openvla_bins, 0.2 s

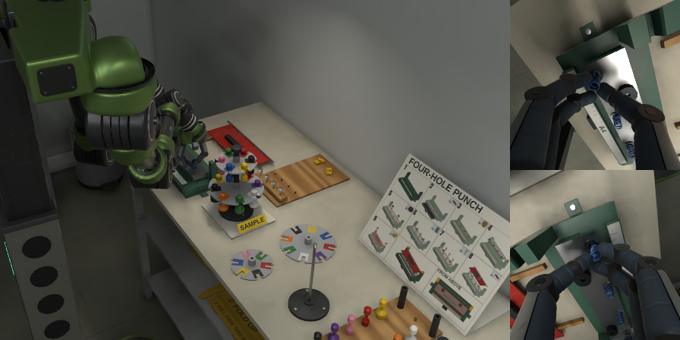R -204 -19 1979, -7 83 56, -95 11 -29, 1, tips 0 -10 145, 12 11 147, -12 3 145. L -327 -131 2134, -6 80 60, 100 3 7, 1, tips 0 10 145, 12 -12 147, -12 -4 145. Base. Camera 2038, 2 -81 -58

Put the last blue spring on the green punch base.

130 129 129 129 130 126 0 128 128 128 128 128 128 128 128 128 129 129 130 127 127 129 0 128 128 128 128 128 128 128 128 128 128 128 128
